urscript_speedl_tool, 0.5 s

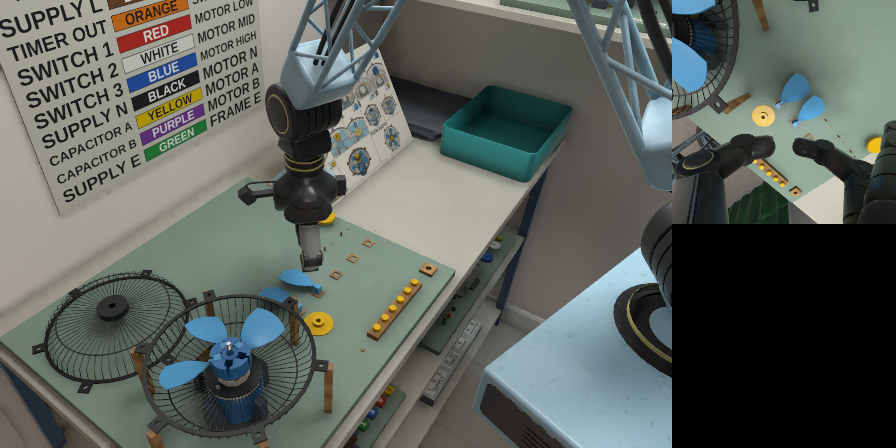R -42 606 678, -1 100 3, -19 -3 98, 20, tips 0 -23 157, 30 124 157, 0 20 160, -30 125 157. Base. Camera 763, 1 63 78, 100 -2 0

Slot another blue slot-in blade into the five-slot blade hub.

speedl(in_tool([-0.044, 0.054, 0.095, 0.00, -0.04, 1.36]), a=5)
rq_move(221)
set_thumb([0.000, 0.000, 0.000])
set_index([0.000, 0.000, 0.000])
set_middle([0.000, 0.000, 0.000])
set_ring([0.000, 0.000, 0.000])
set_base([0.000, 0.000, 0.000])
